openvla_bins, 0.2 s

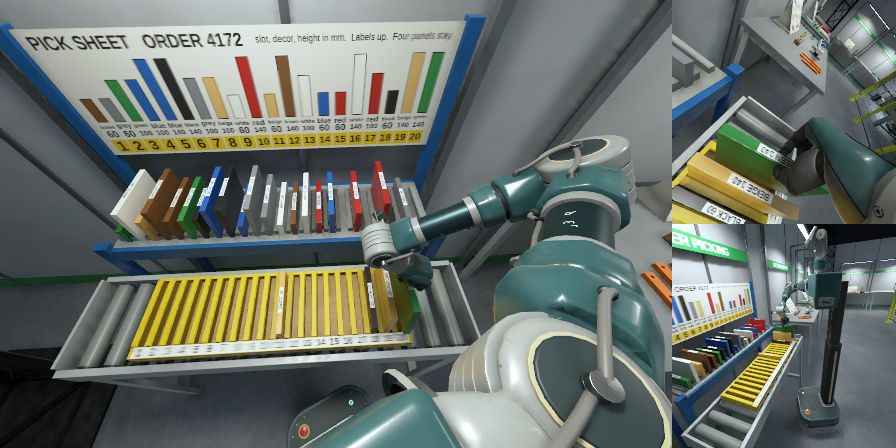R 192 147 656, 0 61 79, 100 -4 3, 4, tips 15 33 123, 16 59 125, 6 45 63, -10 42 56, -22 42 51. Base. Head -26 52. Camera 1577, 0 -61 -79

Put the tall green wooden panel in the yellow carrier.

128 129 129 128 128 128 0 128 128 128 128 128 128 128 128 128 128 128 128 128 128 128 128 128 128 128 128
